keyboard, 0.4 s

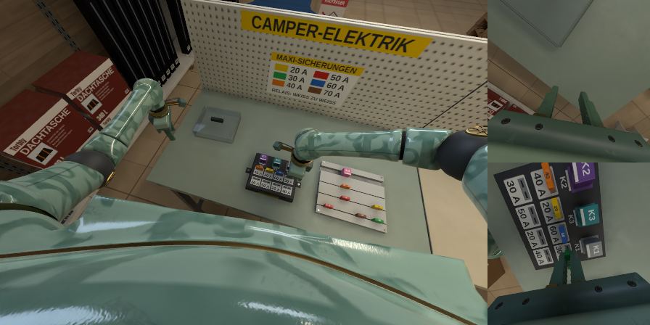R 183 620 282, -1 100 0, 30 0 95, 8. L -300 590 457, 0 100 0, 21 0 -98, 40. Base. Camera 686, 0 88 47, 100 0 0

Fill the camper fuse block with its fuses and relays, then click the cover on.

R> f10 s1 x8
